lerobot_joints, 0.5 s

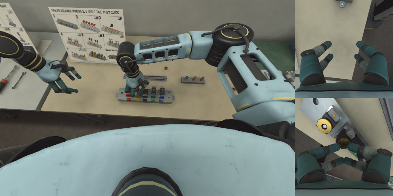R joints 87 11 -98 98 -88 88 -42, 358 18 96, -12 -10 -99, 64 -77 0, 13, tips 19 -15 109, 19 15 108, -19 6 108, -19 -6 108. L joints 100 87 -100 119 101 -83 31, 387 322 166, 0 -22 -98, -100 2 0, 58, tips 19 37 131, 19 -37 131, -19 -36 131, -19 37 131. Torso joints 711. Base. Camera 111 -3 567, 39 -4 -92, -9 -100 0
{"right_j1.pos": 86.8, "right_j2.pos": 10.8, "right_j3.pos": -98.3, "right_j4.pos": 97.9, "right_j5.pos": -87.6, "right_j6.pos": 87.8, "right_j7.pos": -42.5, "right_grip.pos": 12, "right_thumb_x.pos": 18.6, "right_thumb_y.pos": -14.6, "right_thumb_z.pos": 108.6, "right_index_x.pos": 18.6, "right_index_y.pos": 15.0, "right_index_z.pos": 108.2, "right_middle_x.pos": -18.6, "right_middle_y.pos": 5.8, "right_middle_z.pos": 108.3, "right_ring_x.pos": -18.6, "right_ring_y.pos": -6.1, "right_ring_z.pos": 108.0, "left_j1.pos": 100.5, "left_j2.pos": 86.6, "left_j3.pos": -100.3, "left_j4.pos": 119.3, "left_j5.pos": 101.1, "left_j6.pos": -83.1, "left_j7.pos": 30.8, "left_grip.pos": 52, "left_thumb_x.pos": 18.6, "left_thumb_y.pos": 37.1, "left_thumb_z.pos": 131.2, "left_index_x.pos": 18.6, "left_index_y.pos": -36.8, "left_index_z.pos": 131.3, "left_middle_x.pos": -18.6, "left_middle_y.pos": -36.3, "left_middle_z.pos": 130.8, "left_ring_x.pos": -18.6, "left_ring_y.pos": 36.8, "left_ring_z.pos": 131.0, "t1.pos": 711.2, "forward.pos": 0.0, "left.pos": 0.0, "turn_left.pos": 0.0}

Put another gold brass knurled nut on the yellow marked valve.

{"right_j1.pos": 84.7, "right_j2.pos": 13.5, "right_j3.pos": -96.6, "right_j4.pos": 99.5, "right_j5.pos": -87.4, "right_j6.pos": 81.7, "right_j7.pos": 9.0, "right_grip.pos": 0, "right_thumb_x.pos": 18.6, "right_thumb_y.pos": -11.6, "right_thumb_z.pos": 107.6, "right_index_x.pos": 18.6, "right_index_y.pos": 8.9, "right_index_z.pos": 104.4, "right_middle_x.pos": -18.6, "right_middle_y.pos": 2.8, "right_middle_z.pos": 106.2, "right_ring_x.pos": -18.6, "right_ring_y.pos": -2.3, "right_ring_z.pos": 105.3, "left_j1.pos": 100.5, "left_j2.pos": 86.4, "left_j3.pos": -100.3, "left_j4.pos": 119.2, "left_j5.pos": 101.1, "left_j6.pos": -83.1, "left_j7.pos": 30.8, "left_grip.pos": 52, "left_thumb_x.pos": 18.6, "left_thumb_y.pos": 36.7, "left_thumb_z.pos": 131.1, "left_index_x.pos": 18.6, "left_index_y.pos": -36.6, "left_index_z.pos": 131.3, "left_middle_x.pos": -18.6, "left_middle_y.pos": -36.2, "left_middle_z.pos": 130.7, "left_ring_x.pos": -18.6, "left_ring_y.pos": 37.1, "left_ring_z.pos": 131.1, "t1.pos": 711.0, "forward.pos": 0.2, "left.pos": 0.0, "turn_left.pos": 0.0}
